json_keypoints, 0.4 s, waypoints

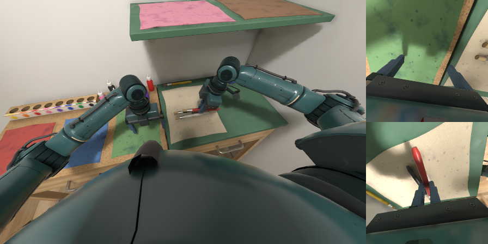R 446 -182 857, 16 25 -96, -98 19 -11, 13. L 412 61 830, 0 0 -100, 0 -100 0, 110. Base. Head -13 54. Camera 100 -16 1269, 57 -13 -81, -22 -97 0
{"right": {"points": [427.3, -211.6, 971.6, 462.3, -184.9, 858.7, 429.8, -178.6, 855.0]}, "left": {"points": [411.8, 60.8, 949.9, 411.8, -4.1, 829.9, 411.8, 125.9, 829.9]}, "base": [0.0, 0.0, 0.000], "head": [-0.226, 0.945]}

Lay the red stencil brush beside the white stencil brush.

{"right": {"points": [408.0, -188.5, 957.9, 437.0, -156.6, 844.9, 406.7, -155.1, 841.6]}}
